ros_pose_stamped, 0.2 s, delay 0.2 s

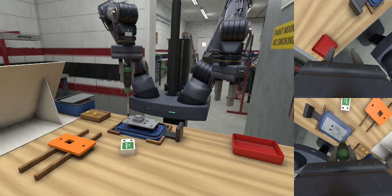R 429 -57 1094, 0 -1 -100, 64 -77 1, 29. L 367 292 1033, 0 0 -100, -77 -64 0, 52. Base. Camera 982 274 1198, -88 -39 -28, -41 91 1
right_pose: {position: {x: 0.4291, y: -0.0575, z: 1.0941}, orientation: {x: 0.939, y: 0.343, z: -0.003, w: 0.005}}
right_gripper: {position: 0.0288}
left_pose: {position: {x: 0.3665, y: 0.2916, z: 1.0330}, orientation: {x: 0.906, y: -0.422, z: 0.001, w: 0.001}}
left_gripper: {position: 0.0522}
base: {forward: 0.0000, left: 0.0000, turn_left: 0.000}

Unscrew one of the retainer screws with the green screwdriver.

right_pose: {position: {x: 0.4283, y: -0.0576, z: 1.0937}, orientation: {x: 0.994, y: -0.112, z: -0.004, w: 0.006}}
right_gripper: {position: 0.0000}
left_pose: {position: {x: 0.3664, y: 0.2917, z: 1.0329}, orientation: {x: 0.906, y: -0.422, z: 0.001, w: 0.002}}
base: {forward: -0.0001, left: 0.0000, turn_left: 0.000}
